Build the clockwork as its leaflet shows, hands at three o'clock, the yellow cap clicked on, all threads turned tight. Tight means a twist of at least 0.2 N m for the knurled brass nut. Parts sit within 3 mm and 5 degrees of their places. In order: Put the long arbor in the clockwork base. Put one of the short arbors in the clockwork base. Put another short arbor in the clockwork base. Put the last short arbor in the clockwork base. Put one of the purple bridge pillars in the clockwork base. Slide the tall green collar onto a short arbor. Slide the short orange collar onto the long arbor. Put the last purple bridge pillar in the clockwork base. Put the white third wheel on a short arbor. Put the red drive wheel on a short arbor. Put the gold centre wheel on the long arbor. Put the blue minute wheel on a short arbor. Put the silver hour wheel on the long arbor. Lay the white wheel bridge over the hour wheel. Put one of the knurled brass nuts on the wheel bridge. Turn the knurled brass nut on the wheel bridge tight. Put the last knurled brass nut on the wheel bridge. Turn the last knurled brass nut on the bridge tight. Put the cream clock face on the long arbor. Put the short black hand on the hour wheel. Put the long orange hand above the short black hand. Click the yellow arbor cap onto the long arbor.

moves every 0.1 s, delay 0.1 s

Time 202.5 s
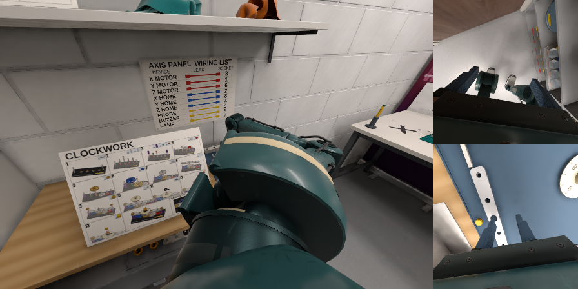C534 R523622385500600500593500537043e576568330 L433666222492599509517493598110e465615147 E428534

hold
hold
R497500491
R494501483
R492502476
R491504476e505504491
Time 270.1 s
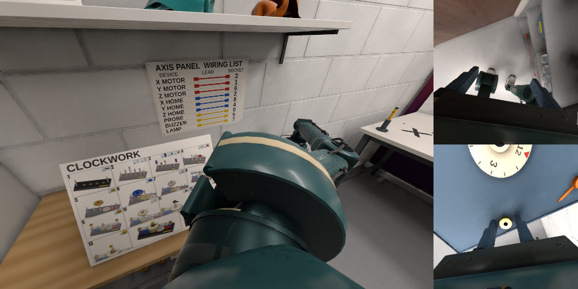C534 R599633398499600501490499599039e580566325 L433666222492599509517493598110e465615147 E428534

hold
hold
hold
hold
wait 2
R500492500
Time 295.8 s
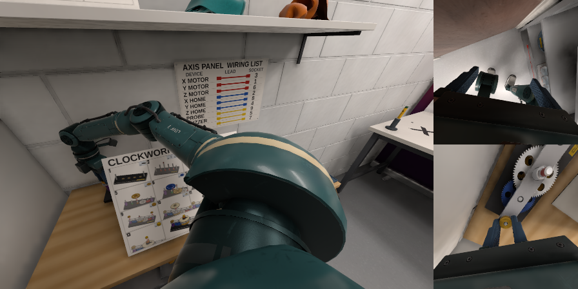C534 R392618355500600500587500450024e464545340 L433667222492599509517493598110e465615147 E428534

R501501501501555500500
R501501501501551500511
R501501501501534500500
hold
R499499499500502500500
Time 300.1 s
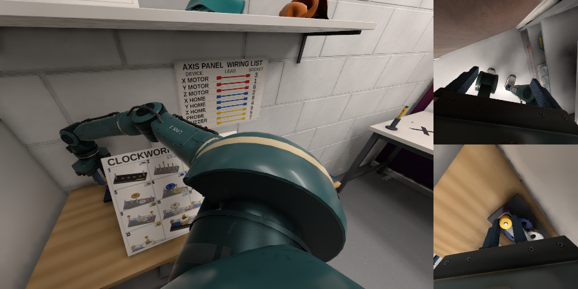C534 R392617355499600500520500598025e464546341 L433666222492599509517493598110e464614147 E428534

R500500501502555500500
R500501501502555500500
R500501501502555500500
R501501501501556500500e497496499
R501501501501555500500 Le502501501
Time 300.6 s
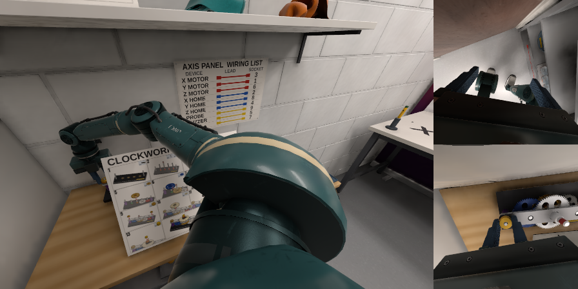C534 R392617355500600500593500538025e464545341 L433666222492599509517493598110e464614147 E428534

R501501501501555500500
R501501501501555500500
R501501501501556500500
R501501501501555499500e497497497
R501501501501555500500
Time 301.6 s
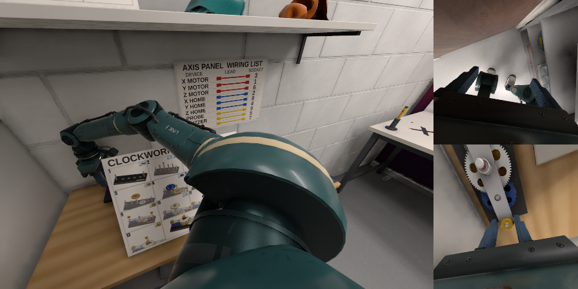C534 R392618356501600500527500404035e463545339 L433667222492599509517493598110e465615147 E428534

R500500499500478500500
R500500499500458500500e500499500 Le500501500
R500500500500447499500
R499500500499445499500
R500500500499444500500
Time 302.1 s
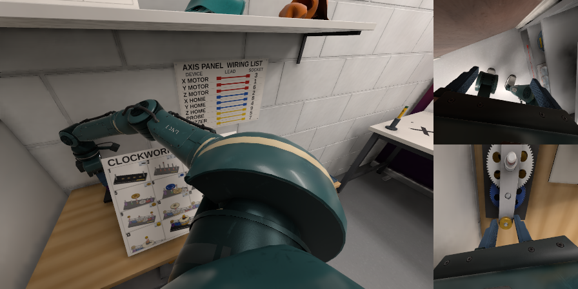C534 R392618355501600501569500428035e463544339 L433667222492599509517493598110e465615147 E428534

R501500500499445500500e502500502 Le500501500
R500500500499445500500
R499500500500445500500
R500500501500445500500
R500500501499445500500e500499501
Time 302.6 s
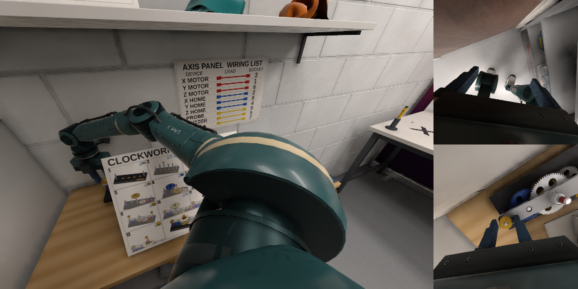C534 R392618355500600501598500519035e464545340 L433666222492599509517493598110e465615147 E428534

R500500500499444499500
R500500499500445499500
R500500500500445500500
R500500500499445500500
R500500500499445500500e500502501
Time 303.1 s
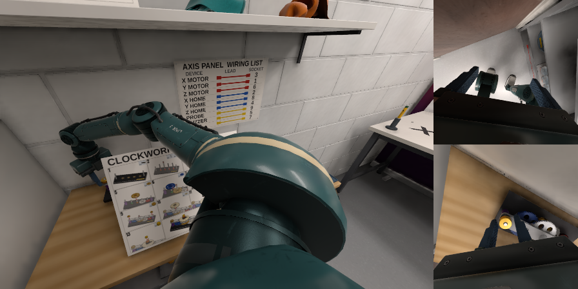C534 R392618356499600501547499588035e465546341 L433666222492599509517493598110e465615147 E428534

R500500500500445500500
R500500500500445500500
R500500499500449499500e499502499
R500500500500466499500
hold
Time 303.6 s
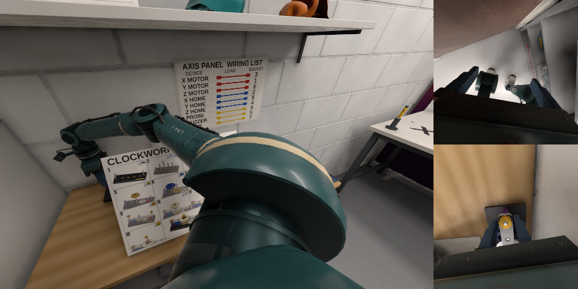C534 R392617356499600500452500588035e465547341 L433666222492599509517493598110e465615147 E428534

hold
hold
hold
R500500500500500500465
hold
hold
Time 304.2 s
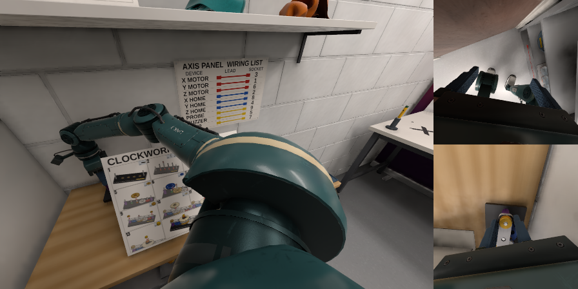C534 R392617355499600500436500577033e465547341 L433666222492599509517493598110e465615147 E428534

hold
R500500501500504500500
R500500501500522501500
R500500501500542501500e500497501
R500500501500553501500
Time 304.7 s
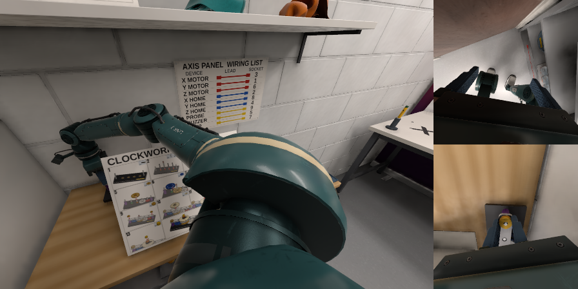C534 R392617356499600500439500579025e465547341 L433666222492599509517493598110e465615147 E428534

R500500501501555500500
R500500501501555500500e498497499
R500500501501556500500
R500500501501556500500
R500500502502555500500e499496499
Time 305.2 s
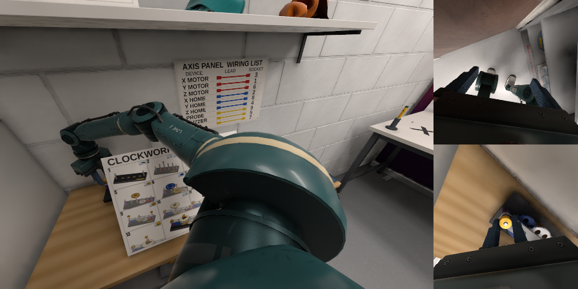C534 R392618355499600500538501593025e465546341 L433666222492599509517493598110e465615147 E428534

R500500502502555500500
R500500502502555500500
R500500502501555500500
R500500502501555499500e496497497
R501500502501556499500
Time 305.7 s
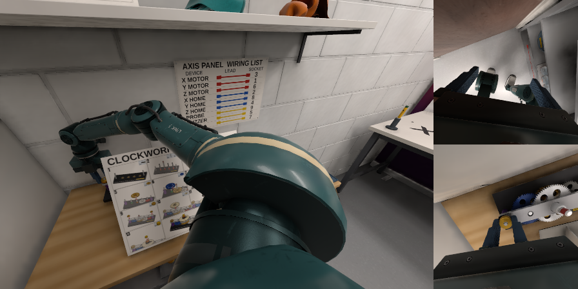C534 R392617355499600500598500519025e464545341 L433666222492599509517493598110e465615147 E428534

R501500502502555499500
R501500502502556500500
R501500502501556500500e497497497 Le499500500
R501500502501556500500
R501500502501551500510
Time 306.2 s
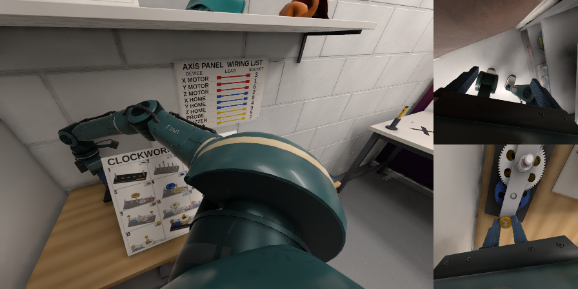C534 R392617355501600500577500436025e463544339 L433666222492599509517493598110e465615147 E428534

R501500502501534500500
R501500501
hold
R500500500500496500500
R500500500500478500500
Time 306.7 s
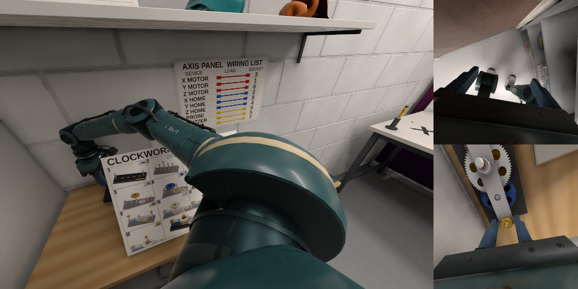C534 R392617356501600500527500404035e463544339 L433666222492599509517493598110e465615147 E428534

R500501500500458499500e499501498
R500501499499447499500
R499500500499445500500
R500500500499445500500e502501503
R500500500500445500500
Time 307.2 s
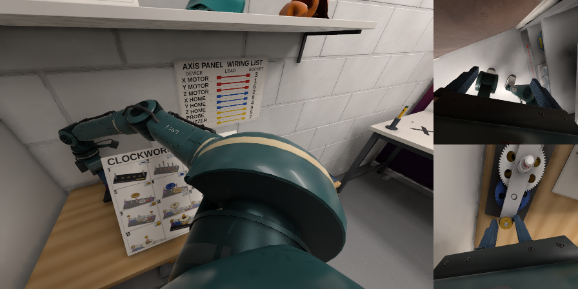C534 R392617356501600501576500436035e463544340 L433666222492599509517493598110e465615147 E428534

R500500500500446500500
R500500500499446499500e501500501
R500500500499445499500
R499500499499445500500
R500501500499445500500
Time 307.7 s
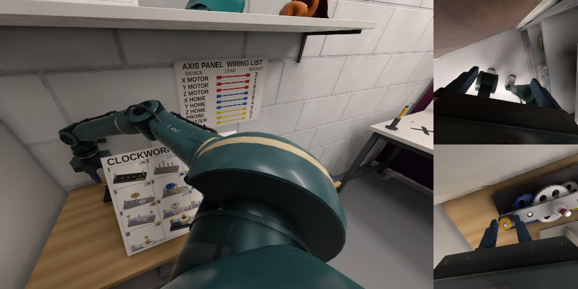C534 R392617356500600501593500537035e464545340 L433666222492599509517493598110e465615147 E428534

R500500501500445500500e502500502
R500500500500445499500
R500500500500445499500
R500500499499445500500
R500500500499444500500e502501501
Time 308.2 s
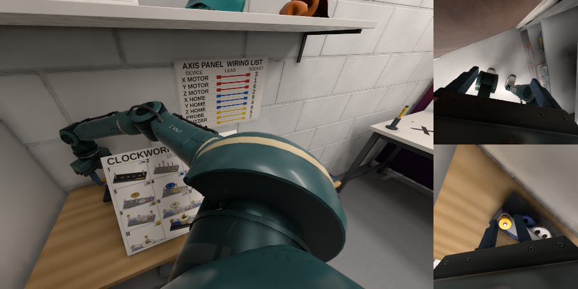C534 R392617356499600501520500598035e465546341 L433666222492599509517493598110e465615147 E428534

R500500500499445500500
R500499500500449500500
R500500500500467500500
R500500500500486500500
hold
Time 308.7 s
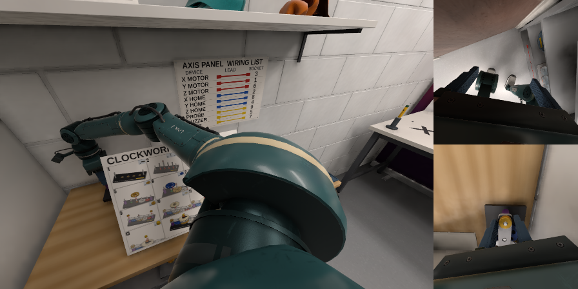C534 R392617356499600499438500579035e465547342 L433665222492599509517493598110e464615147 E428534

hold
hold
R500500499500501500465
hold
hold
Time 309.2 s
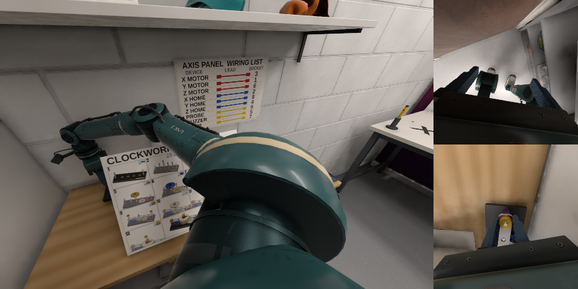C534 R392617355499600499437500577026e465547341 L433665222492599509517493598110e464615147 E428534

hold
R500500500500503500500
R500500500500522500500e498496499
R500500500501542500500
R500500500501553500500
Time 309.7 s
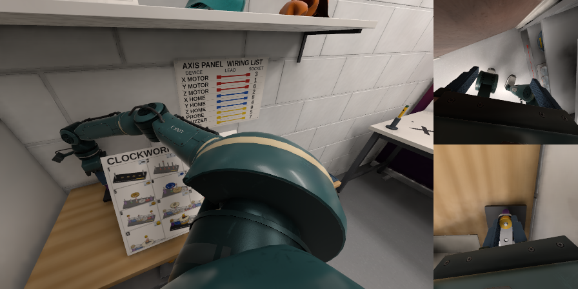C534 R392617355499600499454500589025e465547341 L433666222492599509517493598110e465615147 E428534

R500500500501555500500
R500500500501556500500e500497499
R500500500501555500500
R500500500501555500500
R501500501501555500500e498495499
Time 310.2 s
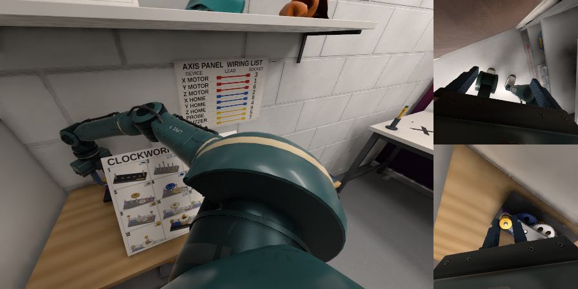C534 R392618355499600500548500588025e465546341 L433666222492599509517493598110e465615147 E428534

R501500501501556500500
R501500501501555500500
R501500500501555500500
R501500500501556499500
R501500500501555499500e496496497
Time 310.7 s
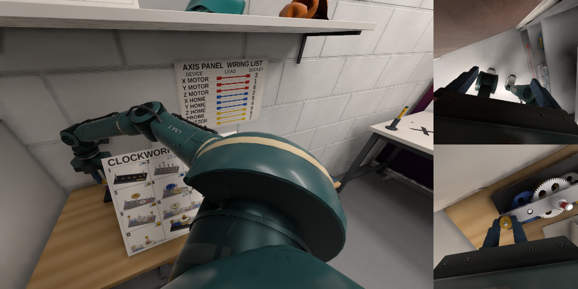C534 R392618355499600500600501509025e464546341 L433667222492599509517493598110e465615147 E428534

R501500501501556499500
R501500501501555499500
R501500500501556500500
R501500500501556499500e498497498
R501500500501552499510
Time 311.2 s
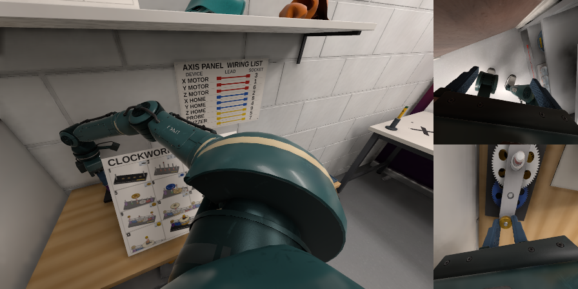C534 R392618355500600500562500421025e463545340 L433667222492599509517493598110e465615147 E428534

R501500500501534500500
R501501500500513500500
R500500500
R500500500500496500500
R499500500500478500500
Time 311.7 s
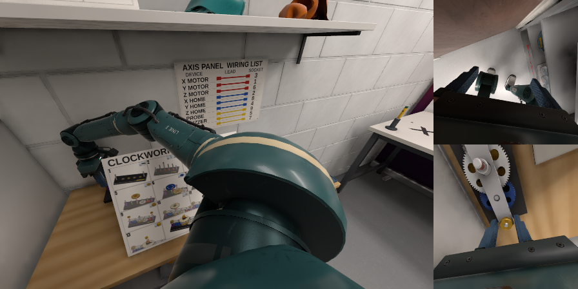C534 R393619355501600500527500404035e463545339 L433667222492599509517493598110e465615147 E428534

R500500500500459500500e499500499 Le500501500
R500500500500448499500
R500499500499446500500
R501500500499446499500
R500501500499445500500e501501501 Le500501500
